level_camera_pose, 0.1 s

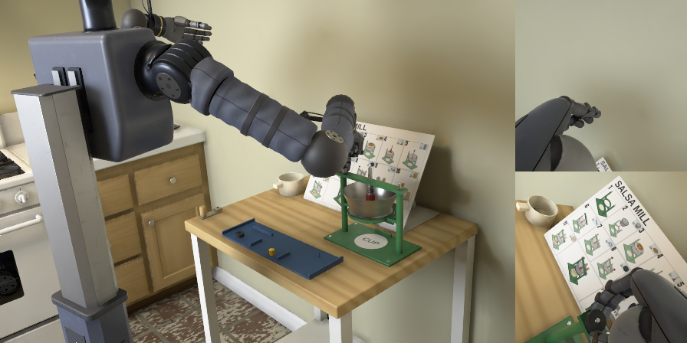R 205 484 1370, 0 100 0, 33 0 95, 17, tips 10 30 124, 24 63 125, 7 62 126, -10 40 62, -21 40 56. L -165 82 1612, 98 19 0, 3 -16 -99, 96, tips 15 12 123, 21 -106 124, 4 -106 125, -13 -107 122, -28 -104 102. Base. Camera 693, -3 33 94, 100 8 0
R551621593500600500533500595017t500500500i500500500m500500500r500500500l500500500 L459521653598519500503484401096t500500500i500500500m500500500r500500500l500500500 B500500500

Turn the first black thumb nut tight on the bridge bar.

R551621593500600500567500574002t510524492i498488496m499488495r500500497l500500499
